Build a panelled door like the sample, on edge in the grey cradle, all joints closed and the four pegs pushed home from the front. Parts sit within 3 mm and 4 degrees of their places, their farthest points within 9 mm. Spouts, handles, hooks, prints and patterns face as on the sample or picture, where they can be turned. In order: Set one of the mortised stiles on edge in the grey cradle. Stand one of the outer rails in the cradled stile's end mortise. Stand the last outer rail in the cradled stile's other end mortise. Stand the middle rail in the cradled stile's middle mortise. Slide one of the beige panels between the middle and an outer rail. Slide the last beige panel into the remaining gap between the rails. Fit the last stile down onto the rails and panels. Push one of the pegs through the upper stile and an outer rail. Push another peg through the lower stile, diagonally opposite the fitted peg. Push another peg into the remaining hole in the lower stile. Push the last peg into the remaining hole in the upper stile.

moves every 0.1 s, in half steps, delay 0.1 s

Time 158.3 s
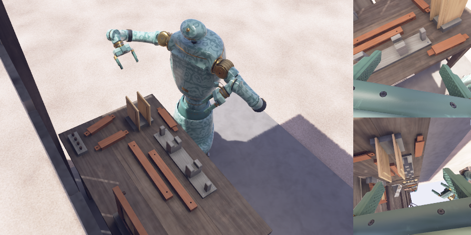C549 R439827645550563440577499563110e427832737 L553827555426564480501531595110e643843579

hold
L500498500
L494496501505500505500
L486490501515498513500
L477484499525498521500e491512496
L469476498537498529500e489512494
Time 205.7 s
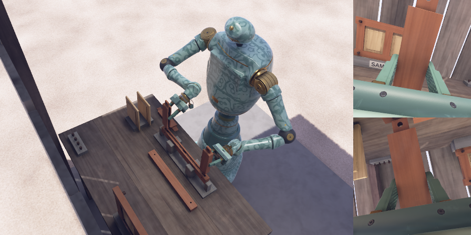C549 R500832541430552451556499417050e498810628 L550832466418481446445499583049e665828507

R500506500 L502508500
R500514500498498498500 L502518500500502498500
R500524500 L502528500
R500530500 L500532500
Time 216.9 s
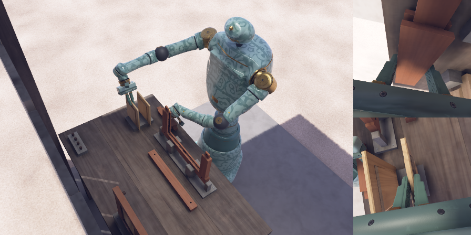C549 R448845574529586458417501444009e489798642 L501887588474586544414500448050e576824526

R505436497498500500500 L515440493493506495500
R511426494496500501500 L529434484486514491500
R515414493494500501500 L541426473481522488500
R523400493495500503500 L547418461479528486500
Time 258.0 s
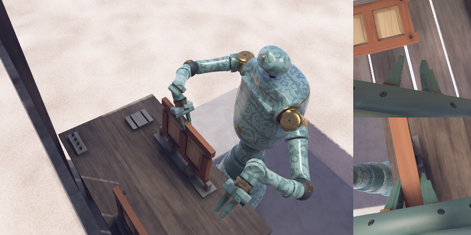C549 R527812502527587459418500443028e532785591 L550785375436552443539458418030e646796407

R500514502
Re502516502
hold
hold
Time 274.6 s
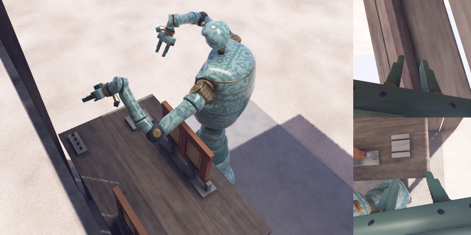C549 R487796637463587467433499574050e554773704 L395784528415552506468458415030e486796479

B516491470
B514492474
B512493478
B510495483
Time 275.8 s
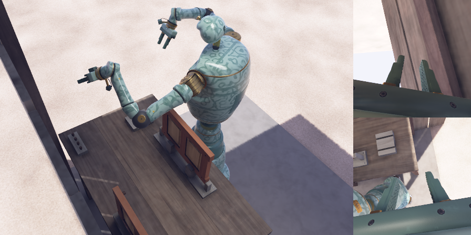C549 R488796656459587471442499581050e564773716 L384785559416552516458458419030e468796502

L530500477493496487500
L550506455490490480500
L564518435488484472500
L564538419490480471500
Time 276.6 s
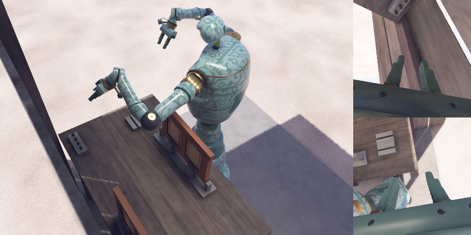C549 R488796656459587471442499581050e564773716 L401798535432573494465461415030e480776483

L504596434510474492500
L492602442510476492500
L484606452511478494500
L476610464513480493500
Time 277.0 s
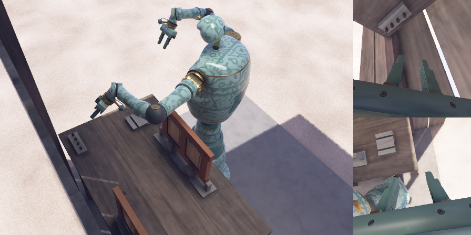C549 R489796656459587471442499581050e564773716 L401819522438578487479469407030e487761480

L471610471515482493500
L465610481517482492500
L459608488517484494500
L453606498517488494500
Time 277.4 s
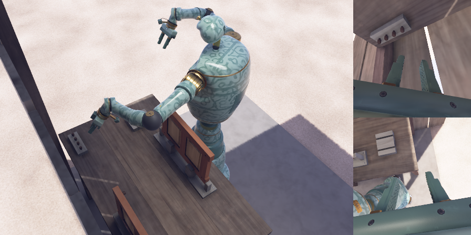C549 R489796656459587471442499581050e564773716 L395842517445582488491480402030e482774482

L449606503519490492500
L449602509519490492500
L448596515519492492500
L457576517515494493500
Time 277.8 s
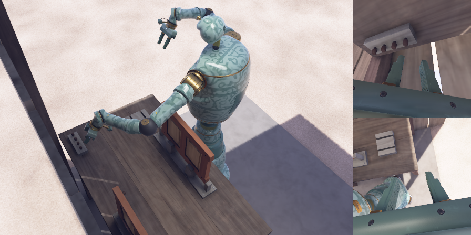C549 R488796656459587471442499581050e564773716 L383866518451587496499495400030e475800494

L468554515511496496500
L484526510
hold
L500498502
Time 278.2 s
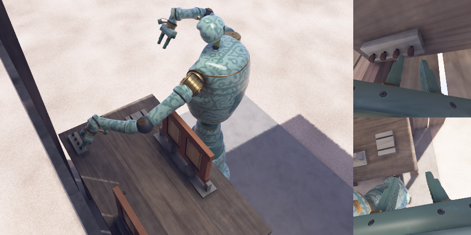C549 R488796656459587471442499581050e564773716 L378873520453588500501500400030e472806502

hold
L500500502
L495510503500502500500
L486524503
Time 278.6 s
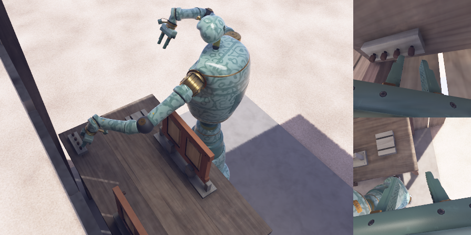C549 R489796656459587471442499581050e564773716 L378874520453588500500500400030e472807503

L478538503
L476544503
L482536502500502500500
L490522500
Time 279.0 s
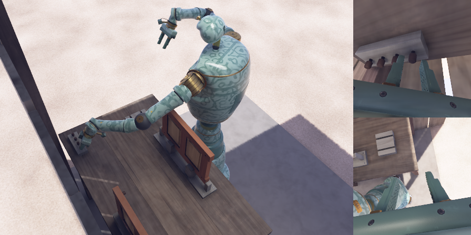C549 R488796656459587471442499581050e564773716 L374881520453588500500500400030e469810511

hold
hold
L500498500
L500500500500500500470
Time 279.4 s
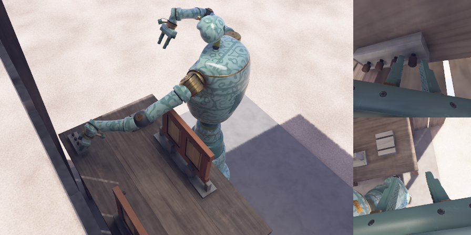C549 R488796656459587471442499581050e564773716 L373883520453588500499500400030e467811516

hold
hold
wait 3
L500490500
L500480500
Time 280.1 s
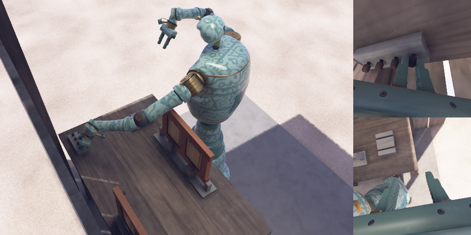C549 R488796656459587471442499581050e564773716 L373883520453588500499500400014e467811516

L500468500
L500456500500500502500
L503450503499502504500
L504448507497506507500
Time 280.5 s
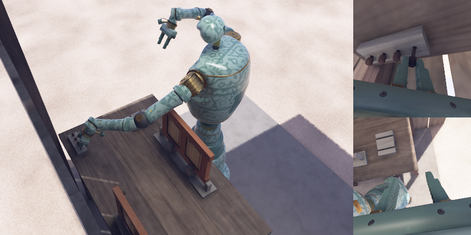C549 R488796656459587471442499581050e564773716 L373877521452588501499500400014e468809512

L504446520494512511500
L506440529491518516500
L510434539488524521500
L514424544487528523500
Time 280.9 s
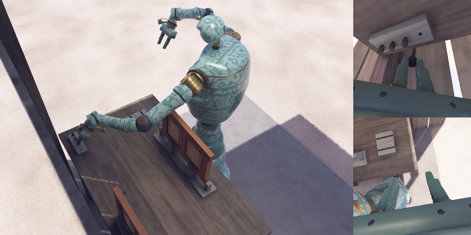C549 R488796656459587471442499581050e564773716 L374866524446584501491495400014e471805503

L514422548485528526500
L514420548485528526500e512458463
L515420550485530526500
L514418548485530526500
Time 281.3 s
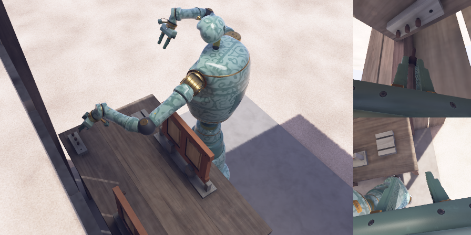C549 R489796656459587471442499581050e564773716 L377850534432573505474482405014e475798494

L514420548485528526500
L514420548487528525500
L517420550485528526500
L517418552485528526500
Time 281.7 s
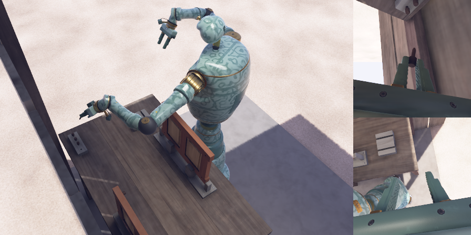C549 R488796656459587471442499581050e564773716 L380834544421561513460467415014e477791489

L519418551485528526500
L519420549485530526500
L519420551485530526500
L520418553485528526500
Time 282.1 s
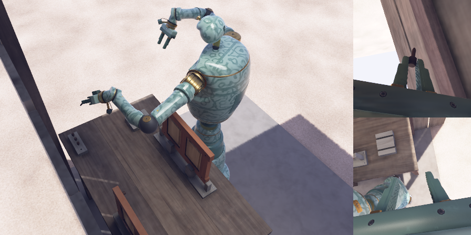C549 R488796656459587471442499581050e564773716 L384817555415547524452450429014e478786486

L521418553487528525500
L523418552487528525500
L523418552485528526500
L524418554485530526500
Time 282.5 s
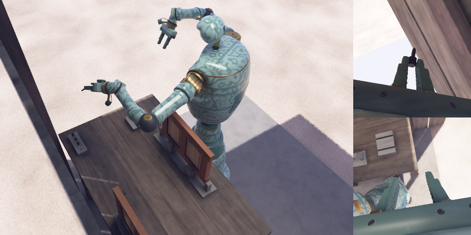C549 R488796656459587471442499581050e564773716 L388800565414534537449434445014e478783486

L524418554487530525500
L526418554487530525500
L526418556487530525500
L526418556487530525500
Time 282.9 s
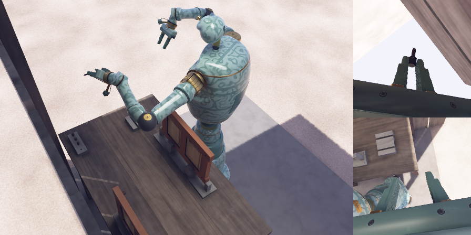C549 R488796656459587471442499581050e564773716 L393783577418523552453420462014e477782487

L526416556485530526500
L528416555485530526500
L528416555487530525500
L528420553487530525500
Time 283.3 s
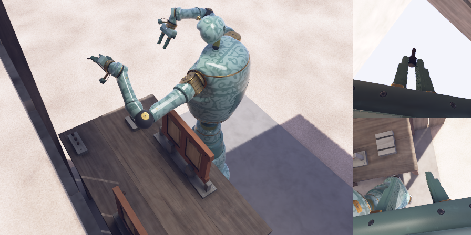C549 R488796656459587471442499581050e564773716 L399766588427515567463409480014e472783492

L527424549489528523500
L523436542490522519500
L517452531493516514500
L512470520494512509500
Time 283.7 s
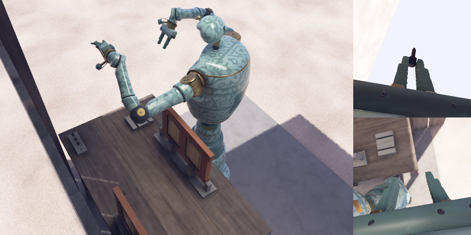C549 R488796656459587471442499581050e564773716 L405749599440510579477403495014e465782501

L506486509
L502494502500502502500
hold
hold
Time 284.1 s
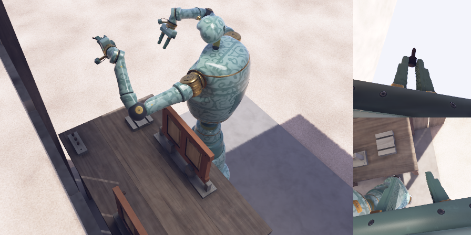C549 R488796656459587471442499581050e564773716 L406746601443510582480402498014e464782503

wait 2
L500500500
L500502500
hold
L500500498
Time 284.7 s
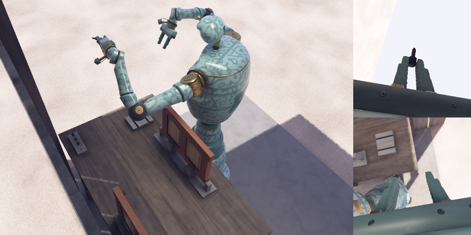C549 R488796656459587471442499581050e564773716 L405747601443509582480402497014e464782503

hold
hold
B500500501
B500500505
B500499511
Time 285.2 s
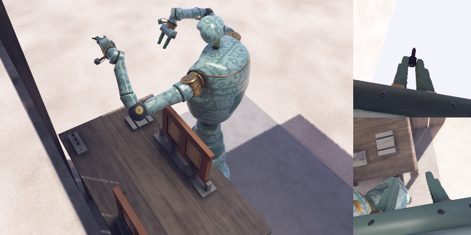C549 R488796656459587471442499581050e564773716 L405747601443509582480402497014e464782502

B500499518
B500499524
B501498530
B501498536
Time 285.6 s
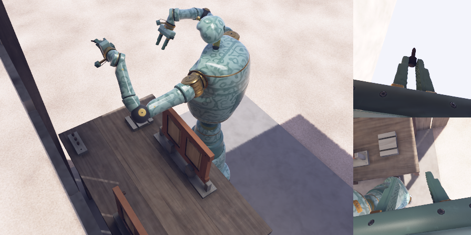C549 R485796652461587469437499578050e555773716 L405747592438509578480402496014e471782496

B501498542
B501498547
B501497552
B501496557
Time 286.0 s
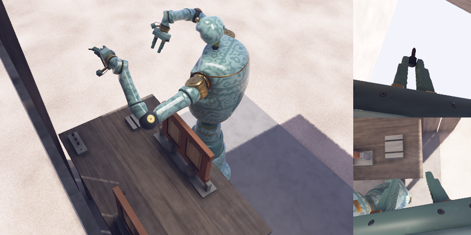C549 R478796641465587464428499569050e538773713 L406747572429509570481402494014e484782484

B501496562
B501496567
B501497570
B501496573
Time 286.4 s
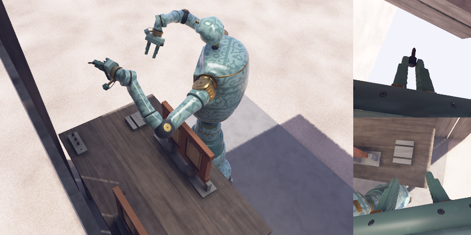C549 R471796627471587459418499557050e522773709 L411747547419509558482402491014e500782474

B501496577
B502495580
B502495584
B502495585
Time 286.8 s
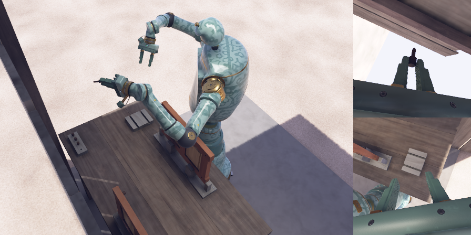C549 R465796606481587454407499537050e497773696 L425747514408509539484402487014e527782462

B501496587
B501496588
B502495589
B502495591
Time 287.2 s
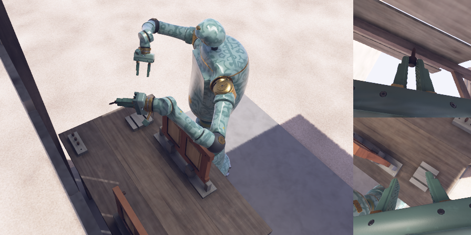C549 R465796577494587450401499510050e468773670 L452747478401509511489402483014e569782457

B502495590
B502495589
B502495588
B501495587
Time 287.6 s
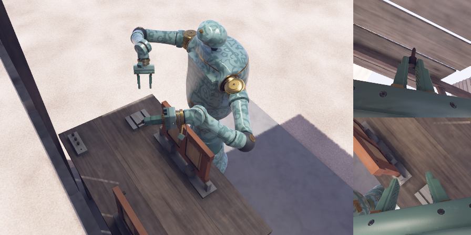C549 R471796555506587450401499487050e454773650 L480747455401509489493402481014e595782460

B501495586
B501495584
B502496580
B502496578
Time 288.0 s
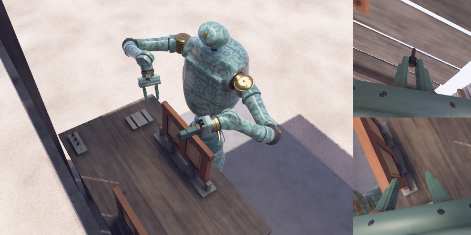C549 R483796533518587453407499463050e443773621 L516747439407509465498402480014e626782472

B502496574
B501496571
B501496567
B501497562
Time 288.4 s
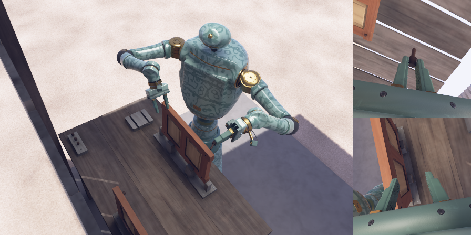C549 R499796515529587459419499442050e439773587 L554747432418509443503402480014e655782493

B501497557
B501497552
B501497548
B501498542
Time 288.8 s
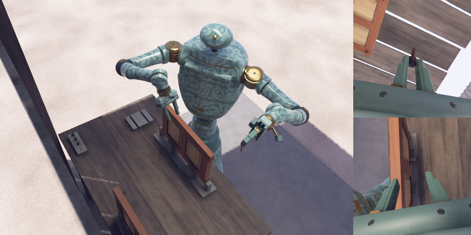C549 R511796506534587464428499430050e441773572 L578747432427509432506402480014e667782504

B500498537
B500498530
B500499524
B501499518
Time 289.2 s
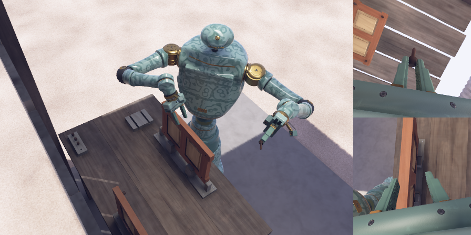C549 R520796501538587468436499423050e443773559 L595747434435509424508402481014e675782516

B500499513
hold
hold
hold
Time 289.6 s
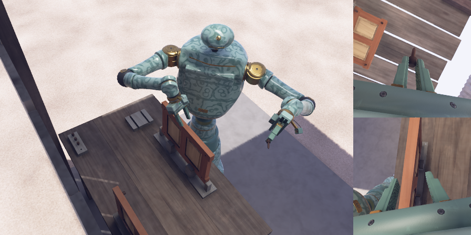C549 R524796499539587469439499421050e445773554 L601747436439509422509402481014e678782521

hold
hold
hold
hold
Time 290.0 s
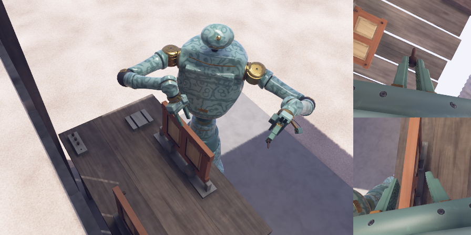C549 R524796499539587469439499421050e445773554 L601747436438509422509402482014e678782521

R499504506500504500500 L497506505498504498500
R499510513500510500500 L496516509495508497500
R499522523500520500500 L492532518491518494500
R498530531500528500500 L485544528488524490500
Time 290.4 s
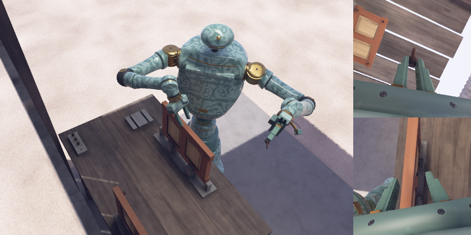C549 R524798501538586467435499424050e444773555 L600749437436509424506402484014e679782522

R499534533500532500500 L479558535483528487500
R497532533500532502500 L474568540481532486500
R497524525502524502500 L471574545478532484500
R499516516500516500500 L467578548478532482500
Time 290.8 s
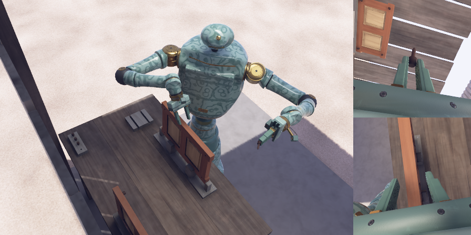C549 R523804507529586459420499440050e442773558 L596762444422506438496400496014e684785528

R500508508500508500500 L461582549476530483500
L456586552475530481500
L452586553475528481500
L448588554475526479500
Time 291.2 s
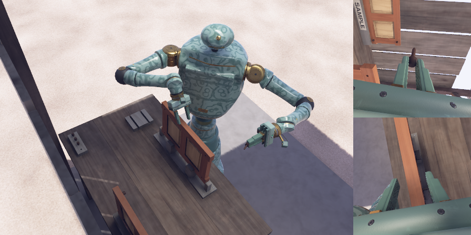C549 R523806509527586458417499444050e441773558 L588779455412508454484402514014e684793532

L446588552477526478500
L444590553477526476500
L439592552477524476500e476540495
L437590548478522474500
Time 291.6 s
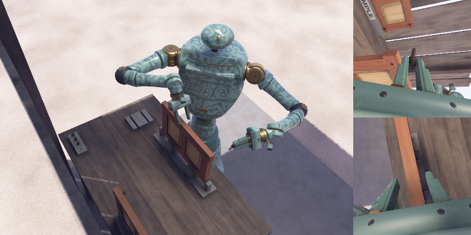C549 R523806509527587458417499444050e442773558 L577798466406514469474410535014e680805532

L439582542480522476500
L446570536483518477500
L461554527488514484500
L475534518492508490500
